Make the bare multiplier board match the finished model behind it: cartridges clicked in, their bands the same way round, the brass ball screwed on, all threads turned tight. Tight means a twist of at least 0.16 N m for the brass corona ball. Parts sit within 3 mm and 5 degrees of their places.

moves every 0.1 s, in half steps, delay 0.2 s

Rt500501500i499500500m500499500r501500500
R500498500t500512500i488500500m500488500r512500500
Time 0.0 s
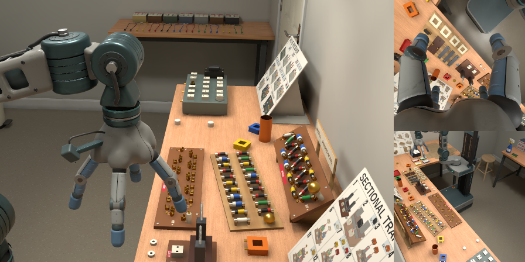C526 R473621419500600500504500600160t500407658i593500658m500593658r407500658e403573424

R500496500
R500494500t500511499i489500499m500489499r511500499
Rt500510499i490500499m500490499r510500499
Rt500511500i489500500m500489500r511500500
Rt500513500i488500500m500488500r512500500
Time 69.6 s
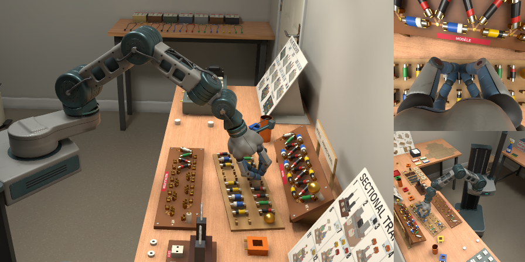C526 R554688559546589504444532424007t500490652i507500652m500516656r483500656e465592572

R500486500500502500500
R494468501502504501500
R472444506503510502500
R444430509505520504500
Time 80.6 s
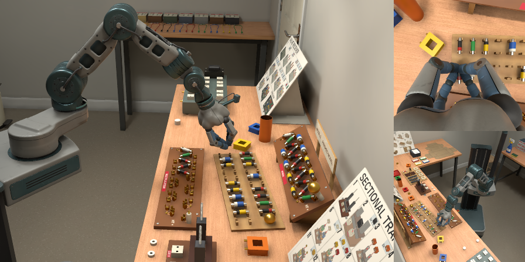C526 R531685604545589505445532423007t500490652i507500651m500516656r483500656e446581599

R424458409495480503500
R412480395493478502500
R409500390494478501500
R409524395501476498500
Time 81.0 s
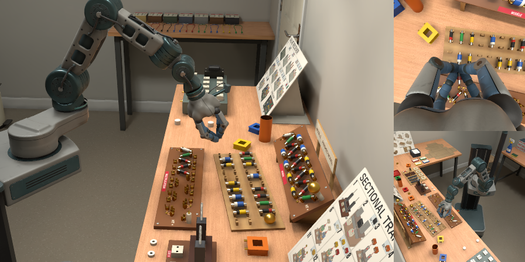C526 R520673592543590506453528417007t500490652i507500651m500516656r483500656e434572593

R419544403508476496500
R440562424512480494500
R462574452512484494500
R480564477507490498500e530532440
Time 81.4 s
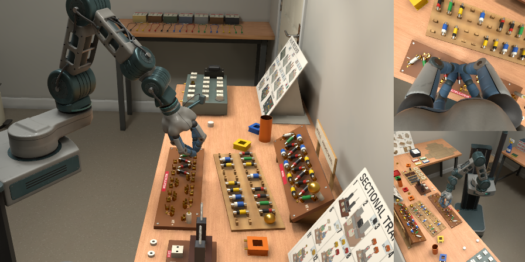C526 R501677570543589514468529410007t500490652i507500651m500516656r483500656e427568582

R492542491501496498500
R496522499500498500500
R497512500
R501508498
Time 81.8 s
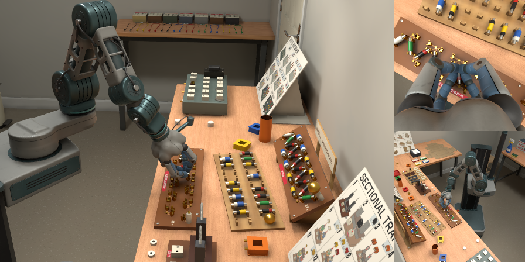C526 R496690563545587522477535409007t500490652i507500651m500516656r483500656e434574569

R500502500m499469479
Rm499469479
Rm499469479
Rm499470479
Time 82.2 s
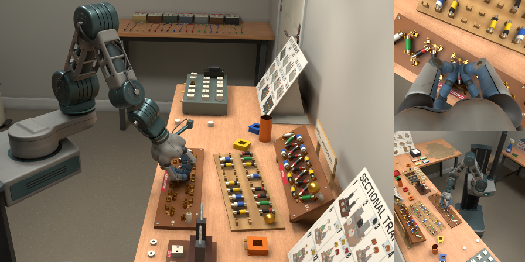C526 R496691563544587523477535409007t500490652i507500651m500516656r483500656e435575567

R498502499m499470479
R497506498500502500500m499470479r532499478
R498508499m499470479r532499478
R500510500m499470479r532499478
R500510500m499470479r532499478
